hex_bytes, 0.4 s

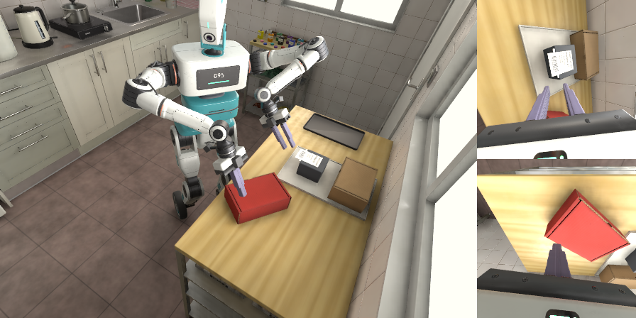R 81 790 648, 38 87 -30, 63 0 78, 0. L 294 783 935, 55 76 -34, 64 -65 -41, 35. Base. Camera 932, 6 69 72, 100 -8 0

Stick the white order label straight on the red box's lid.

7F08198047DF7D27A8FFFA5F6FF93D56180D7B6B98800800800
